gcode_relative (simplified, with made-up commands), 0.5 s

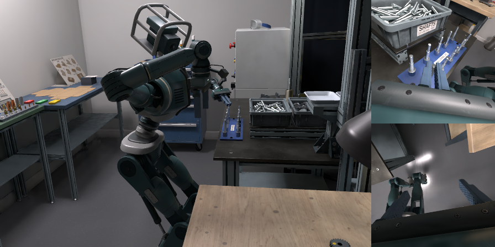R 309 -368 1098, 0 0 -100, 0 -100 0, 110. L 278 432 915, 57 -70 -44, -78 -63 0, 8. Base. Camera 575 -1472 1410, -27 91 -30, 96 27 -4

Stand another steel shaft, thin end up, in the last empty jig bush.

T2 G91 G1 X-8.6 Y9.5 Z-3.1 A-5.2 B-4.3 C0.2 S0.0
